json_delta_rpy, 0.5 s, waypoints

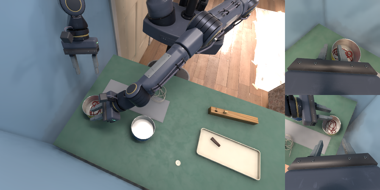R 599 -287 173, 42 21 -89, 44 -90 0, 60. L 724 -212 70, 41 -70 -59, -86 -51 0, 30. Camera 839 17 626, -44 -12 -89, -37 93 6

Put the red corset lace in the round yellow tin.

{"right": {"position": {"x": -0.1, "y": 0.0, "z": 0.0}}, "left": {"position": {"x": -31.4, "y": 51.6, "z": 76.5}, "rotation": {"roll": 0.0, "pitch": -0.4, "yaw": 0.1}, "grip": 0.54}}
